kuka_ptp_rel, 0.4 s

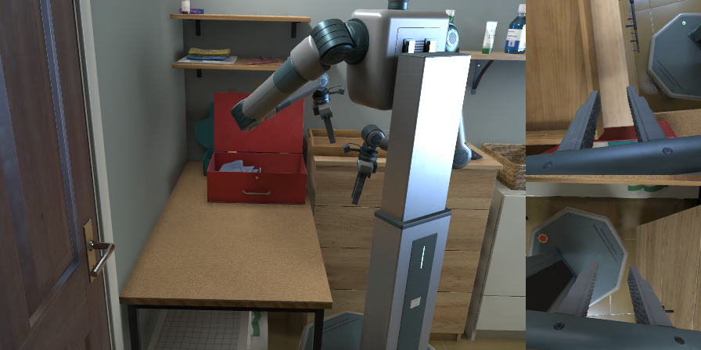R joints -11 18 -67 129 -9 -101 15, 171 -14 869, 14 8 -99, 76 -64 6, 44. L joints 48 18 -73 122 57 -90 -31, 400 -68 1047, -3 -35 -94, -85 51 -16, 40. Torso joints 945. Base. Camera -1041 1154 1548, 80 -49 -34, -52 -86 2

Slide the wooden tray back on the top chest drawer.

L: PTP_REL {A1 -0.16, A2 -11.50, A3 -2.10, A4 -10.08, A5 0.60, A6 0.50, A7 2.01}
L: GRIP(38.7)
